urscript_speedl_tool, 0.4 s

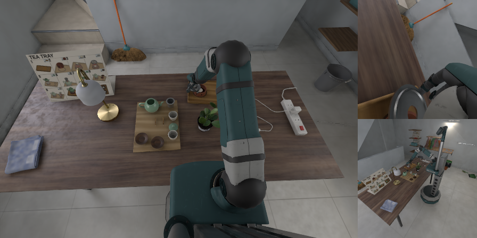R 98 758 686, 24 96 12, -44 0 90, 57, tips 15 -2 124, 15 95 125, 7 45 63. Base. Head 0 60. Camera 848, 0 87 50, 100 0 0

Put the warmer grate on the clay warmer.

speedl(in_tool([-0.096, 0.000, 0.041, 0.05, 0.01, 0.13]), a=5)
rq_move(144)
set_thumb([0.000, 0.000, 0.000])
set_index([0.000, 0.000, 0.000])
set_middle([0.000, 0.000, 0.000])
set_base([0.000, 0.000, 0.000])
set_head([0.00, 0.00])
